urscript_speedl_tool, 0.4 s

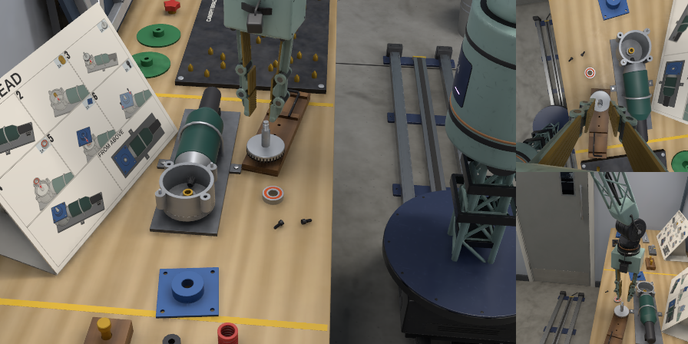R 11 747 1046, -2 100 -1, -93 -1 37, 36. Camera 889, 0 66 75, 100 0 0

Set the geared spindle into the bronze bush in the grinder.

speedl(in_tool([-0.021, -0.010, 0.015, 0.00, 0.00, 0.00]), a=5)
rq_move(203)
